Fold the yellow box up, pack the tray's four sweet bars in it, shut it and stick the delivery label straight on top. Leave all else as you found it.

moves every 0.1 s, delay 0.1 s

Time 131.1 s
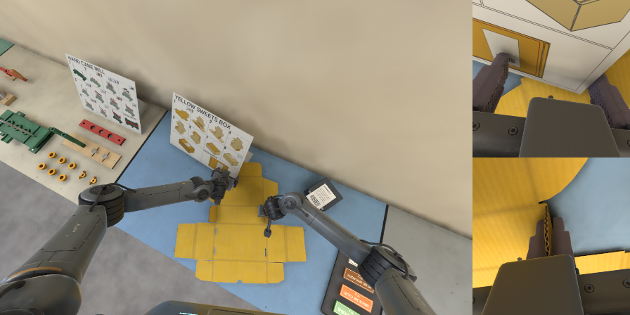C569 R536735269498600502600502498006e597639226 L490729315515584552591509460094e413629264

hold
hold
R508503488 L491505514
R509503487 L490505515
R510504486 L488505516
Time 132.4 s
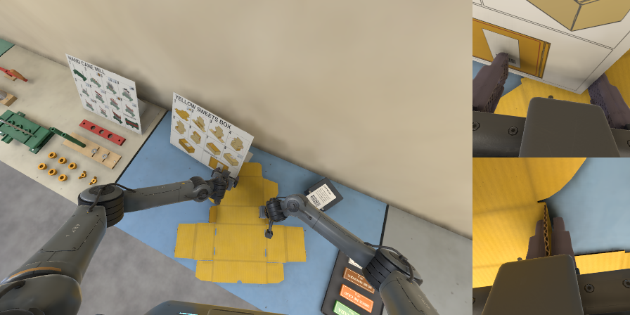C569 R536735268495600503600505498007e599639224 L490729315515585551591509460094e413629263

hold
hold
hold
hold
hold
R515506481
hold
hold
hold
hold
hold
hold
hold
hold
hold
hold
R515506481
hold
hold
hold
hold
hold
hold
hold
hold
hold
hold
hold
R515506481
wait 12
R514506481
hold
hold
hold
hold
hold
hold
hold
hold
hold
hold
hold
R514506481
hold
hold
R514506481497500495500
hold
hold
L483508521
hold
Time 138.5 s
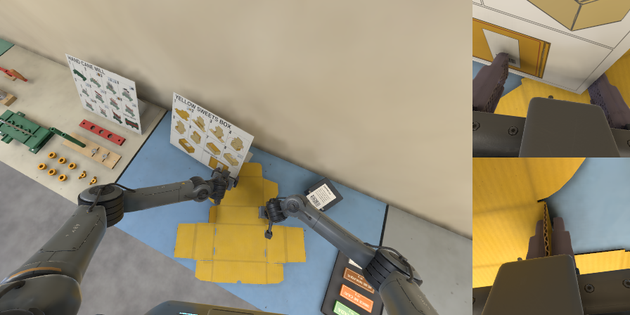C569 R536735268496600503600504497007e599639224 L491729315515584551591508460094e413629263

hold
hold
hold
R514506481
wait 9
R514506481
hold
hold
hold
hold
hold
hold
hold
hold
R514506481
hold
hold
hold
hold
hold
L483508520
hold
hold
hold
hold
R514506481
hold
hold
hold
hold
hold
hold
L482507520
hold
hold
hold
hold
hold
hold
hold
R515507481
hold
hold
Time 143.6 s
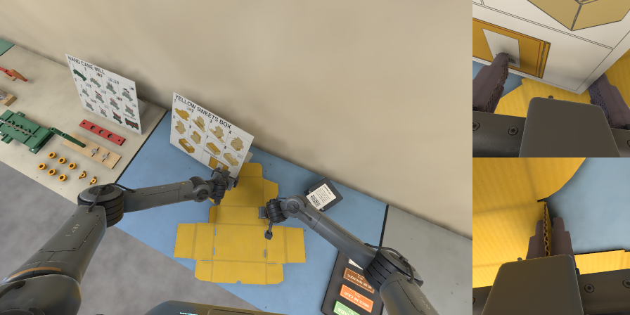C569 R536735267495600503600505497007e599639223 L490729315515584551591508460094e413629263

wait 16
R515506480
hold
hold
hold
hold
hold
hold
hold
hold
hold
hold
hold
L482507519
hold
hold
hold
hold
hold
hold
R515507480
R515507480496500494500
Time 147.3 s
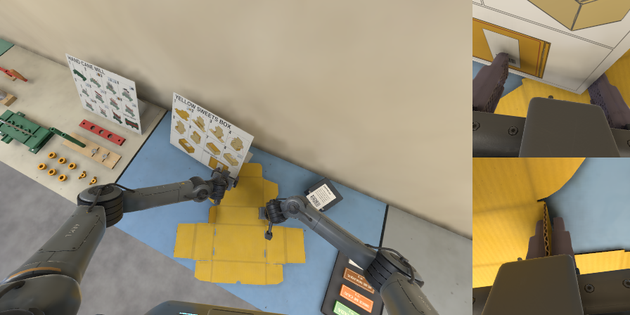C569 R536735267495600503600505497007e600639223 L490728315515584551591508460094e412629263

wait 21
R515507480
hold
hold
hold
hold
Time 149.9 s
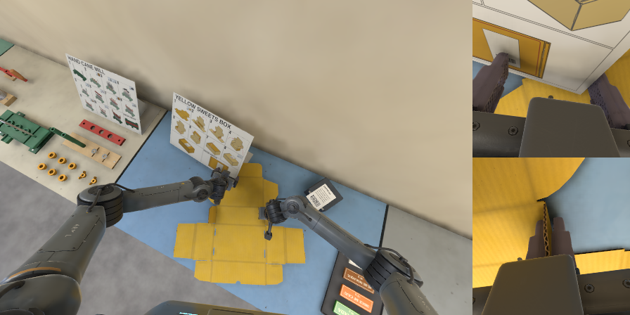C569 R536735267496600503600504496007e599639223 L490728315515584551591508460094e412629263

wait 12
R515507480
R515507480497500495500
hold
hold
hold
hold
hold
hold
hold
hold
hold
hold
R515507480
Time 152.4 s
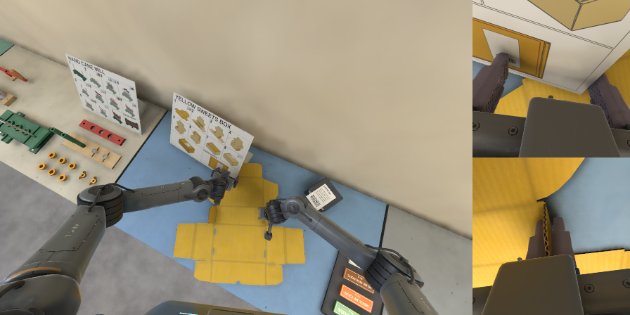C569 R536735267495600503600505496007e600639223 L490728315515584551591508460094e412629263

hold
hold
hold
hold
hold
hold
hold
R515507480
hold
hold
hold
hold
hold
hold
hold
R515507480
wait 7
R515507480
hold
L482507519501499500500
hold
hold
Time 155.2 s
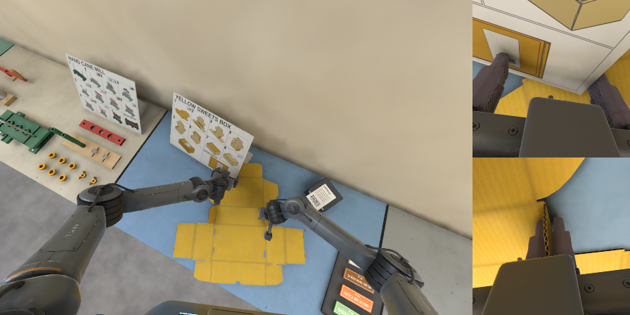C569 R536735266495600503600505496007e600639223 L490728315515584552591508460094e412629263

hold
hold
hold
hold
R515507479
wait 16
R515508479
hold
hold
hold
hold
hold
hold
hold
hold
hold
hold
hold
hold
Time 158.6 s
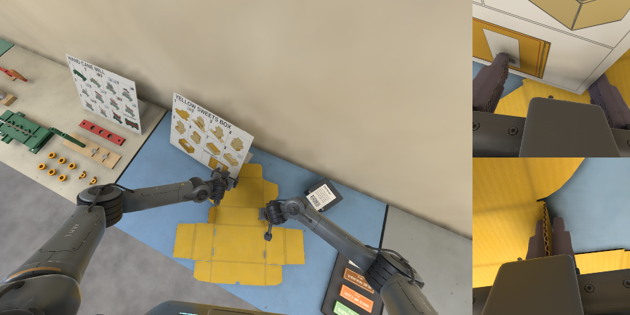C569 R536735266495600503600505496007e600639222 L490728315515584552591508460094e412629263

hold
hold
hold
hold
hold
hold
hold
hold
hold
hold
R515507479
hold
hold
hold
hold
hold
hold
hold
hold
R515508479
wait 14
R515508479
hold
hold
hold
hold
hold
hold
hold
hold
R515508478
hold
hold
R515508478496500494500
hold
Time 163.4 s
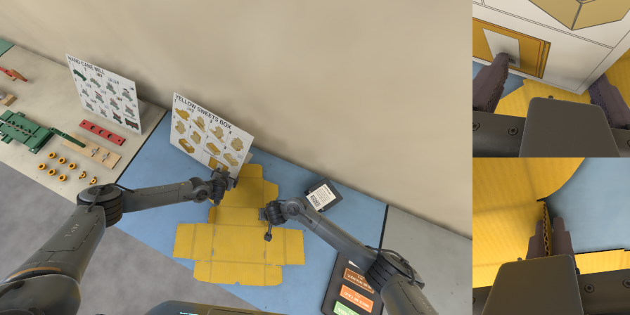C569 R536735266495600504600505495007e600639222 L490728314515584552591508459094e412629263

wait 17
R515508478
hold
hold
L482507519
hold
hold
hold
hold
hold
hold
hold
hold
hold
hold
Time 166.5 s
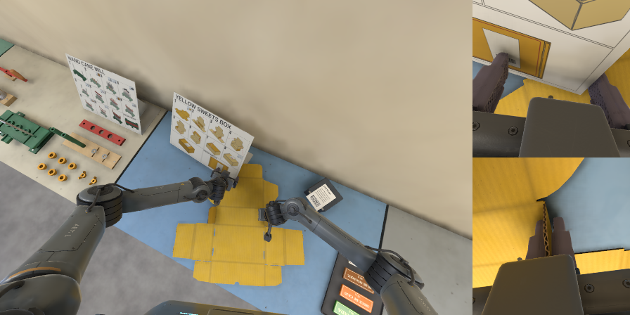C569 R536735265496600503600505495007e600639222 L490728314515584552591508459094e412629263

hold
R515508478
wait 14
R515508478
hold
hold
hold
hold
hold
hold
hold
hold
hold
hold
hold
hold
R515508478
hold
hold
hold
hold
hold
hold
hold
hold
hold
R515508478
hold
hold
hold
hold
hold
hold
hold
hold
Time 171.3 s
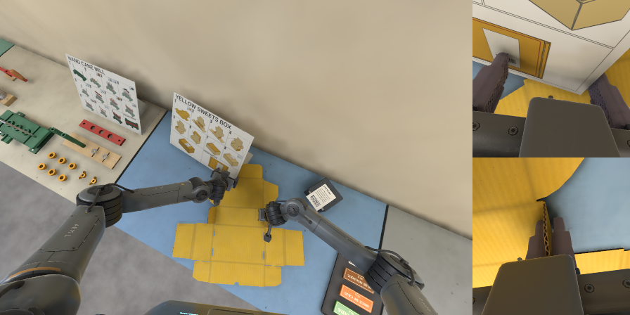C569 R536735265496600503600505495007e600639222 L490728314515584552591508459094e412629263

R515508478
hold
R515508477496500495500
hold
hold
L483506520
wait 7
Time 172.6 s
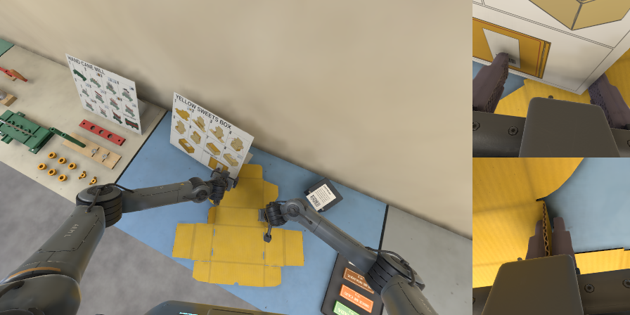C569 R536735265495600503600505494008e600639221 L490728314515584552591508459094e412629263

hold
hold
hold
hold
hold
hold
hold
hold
hold
hold
R516508478
hold
hold
hold
hold
hold
hold
hold
R516509478
hold
hold
hold
hold
hold
hold
R516509477
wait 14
R515509477
hold
hold
hold
hold
hold
hold
hold
hold
hold
hold
R516509477
hold
hold
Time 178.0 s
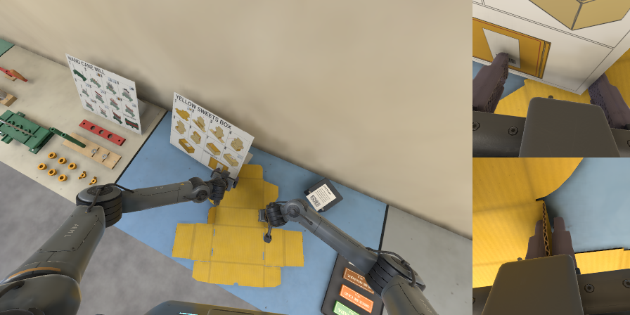C569 R536735264495600503600505494008e600639221 L490728314515584552591508459094e412629263

hold
hold
R515509477496500494500
hold
hold
hold
R516509477
hold
hold
R516509476
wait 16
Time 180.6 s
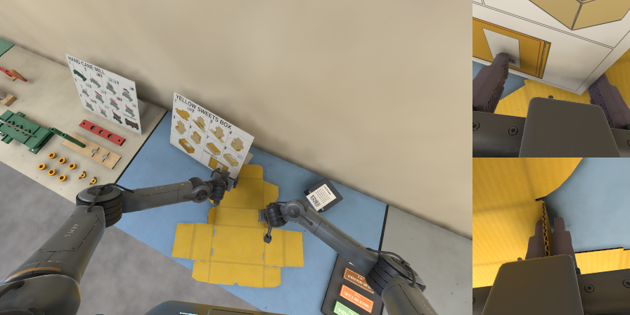C569 R536735264495600503600505494008e600639221 L490728314515584551591508459094e412629263

R516509476
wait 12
R516509476
hold
hold
hold
hold
hold
hold
hold
hold
R516509476
hold
hold
hold
hold
hold
hold
hold
R516509476496500494500
hold
hold
hold
hold
hold
hold
hold
R516509476
hold
hold
hold
hold
hold
hold
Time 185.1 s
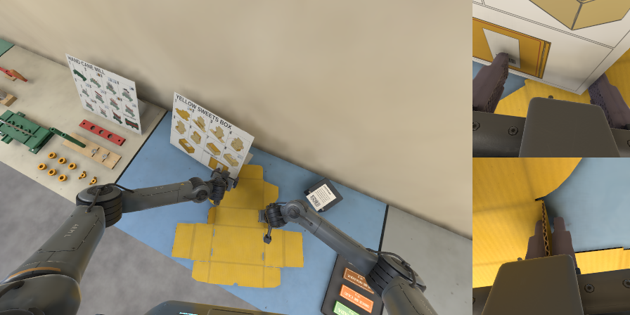C569 R536735264495600504600505493008e600639220 L490728314515584551591508459094e412629263

hold
hold
R516509476
hold
hold
hold
hold
hold
R516509475
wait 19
L482507520
hold
hold
hold
hold
R516510475
hold
hold
hold
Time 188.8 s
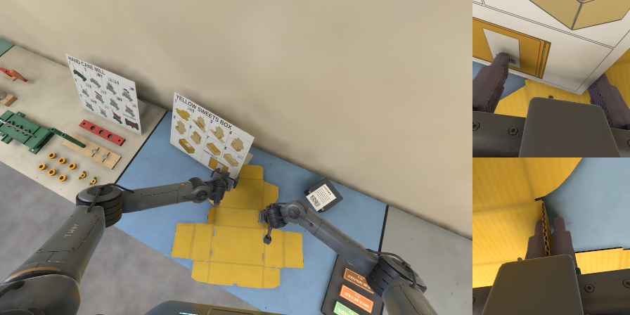C569 R536735263495600504600505493008e601639220 L490728314515584552591508459094e412629263

hold
hold
hold
hold
hold
hold
hold
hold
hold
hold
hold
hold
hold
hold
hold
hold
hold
R516510475496500494500
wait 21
R516510475
hold
hold
hold
hold
hold
hold
hold
hold
hold
hold
hold
hold
hold
hold
hold
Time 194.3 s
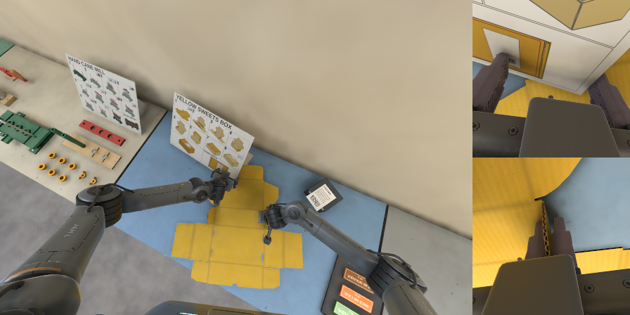C569 R536735263495600504600505492009e601639220 L490728314516584552591508459094e412629263

hold
hold
hold
hold
R516510475
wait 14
L481507521
hold
hold
hold
R517510475
R517510475496500494500
hold
hold
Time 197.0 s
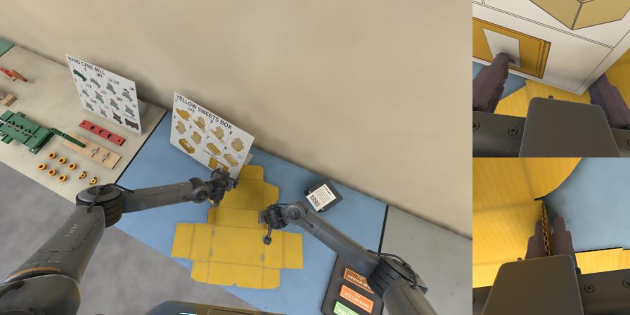C569 R536735263495600504600506492009e601639219 L490728314516584552591508459094e412629263

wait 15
R516510475
hold
hold
hold
hold
hold
hold
hold
hold
hold
hold
hold
hold
hold
hold
L481507521
R517510475
hold
hold
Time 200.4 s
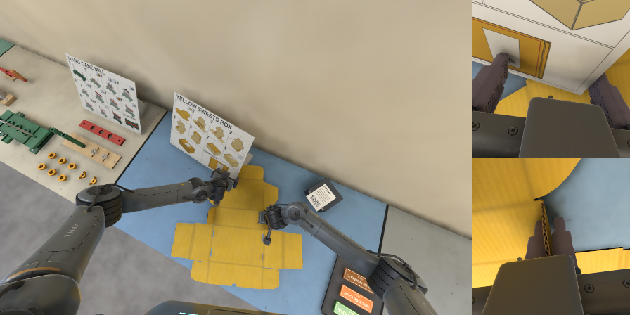C569 R535735262495600504600506492009e601639219 L490728314516584551591508459094e412629263

hold
hold
hold
hold
hold
hold
hold
hold
R517511476
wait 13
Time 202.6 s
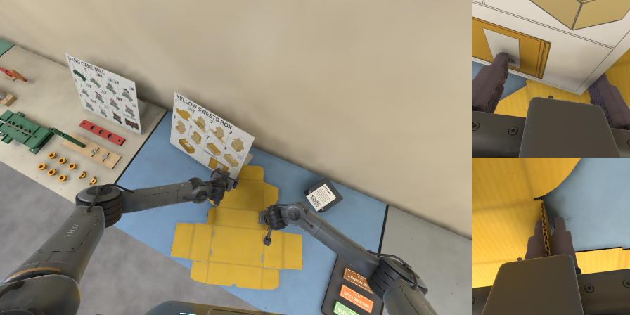C569 R535735262494600503599506492009e601639219 L490728314516584551591508459094e412629263

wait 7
R517511477
hold
hold
hold
hold
hold
hold
R517511477
hold
hold
hold
L480507522
hold
hold
hold
hold
hold
hold
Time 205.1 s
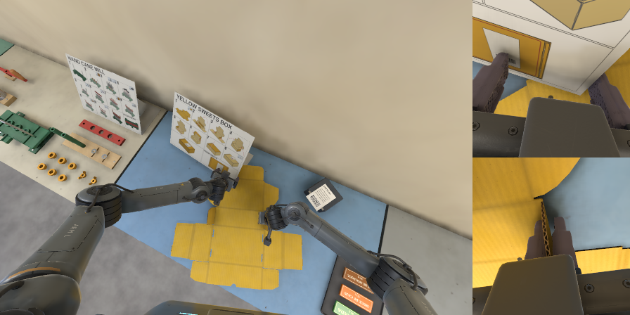C569 R536735261494600503599506492009e601639219 L490728314516584552591508459094e411629263

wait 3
R516511478497500493500
hold
R516511478497500494500 L480507522
hold
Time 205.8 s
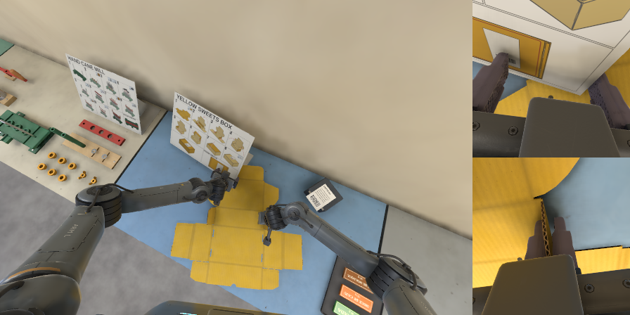C569 R535735261495600503600505492009e601640219 L490728314516584552591508459094e411629263

hold
hold
hold
hold
R516511478
hold
hold
hold
R516511478
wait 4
R516511478 L480507523
hold
hold
hold
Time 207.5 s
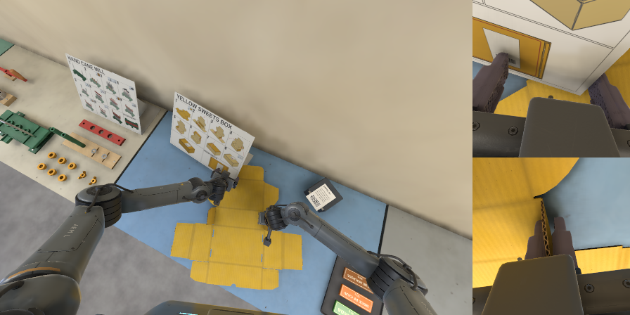C569 R535735261495600503599506492009e601639219 L490728314516584552591508459094e411629263

hold
R516511478
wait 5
R516511478
hold
hold
hold
hold
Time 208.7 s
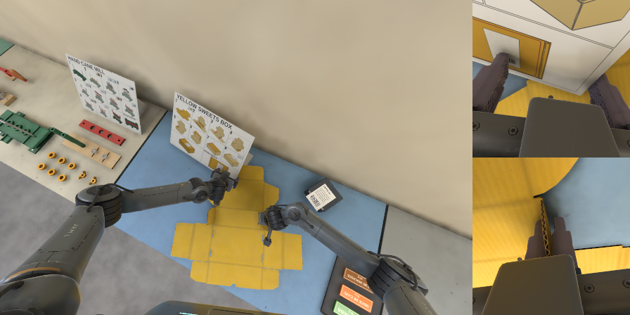C569 R536735261494600503599506492009e601639219 L491728314516584552591508459094e411629263

hold
R516512478
hold
R515512478
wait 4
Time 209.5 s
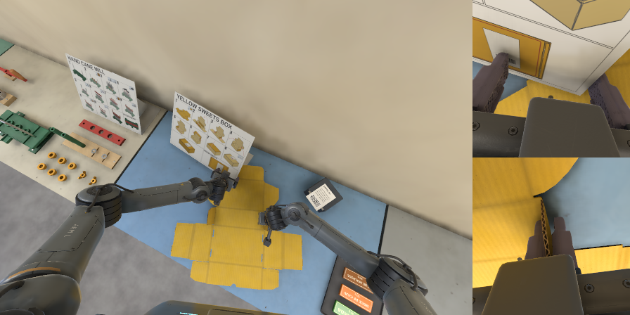C569 R536735261495600503599506492009e601640219 L491728314516584552591508459094e411629263

hold
hold
R515511477
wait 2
R515512478497500494500
